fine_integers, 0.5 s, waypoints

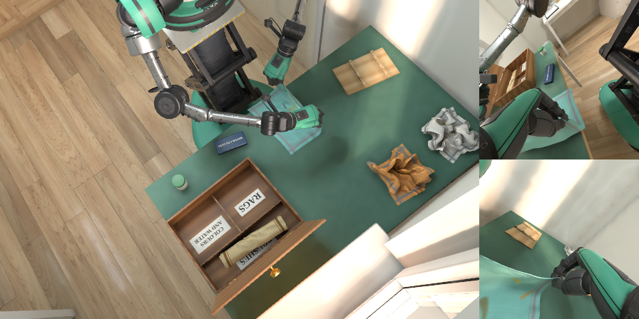R 529 92 908, 12 36 -92, 25 89 38, 0, tips 15 40 125, 24 50 125, 8 50 126, -10 43 56, -22 42 51. L 309 85 907, 0 8 -100, -18 98 8, 0, tips 13 -42 124, 25 -48 125, 3 -50 126, -10 -43 56, -22 -42 51. Base. Camera 953 -352 2203, -34 11 -93, 58 80 -12
52916,9194,90758,4168,29875,5919,0,1523,3990,12545,2373,5006,12500,834,4962,12631,-996,4267,5554,-2192,4209,5079,30870,8548,90694,-2797,31223,1313,0,1298,-4178,12440,2456,-4774,12488,263,-4979,12634,-1015,-4306,5589,-2201,-4186,5068,0,0,0

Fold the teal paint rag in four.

53027,5010,89607,3766,29898,6271,0,1713,6214,11677,2137,4223,12168,505,3819,12036,-1006,4287,5522,-2155,4209,5082,30929,4188,89525,-2793,31288,2395,0,1664,-6051,11676,2135,-4008,12165,470,-3962,12078,-1074,-4243,5570,-2132,-4108,5137,-4,-7,-1
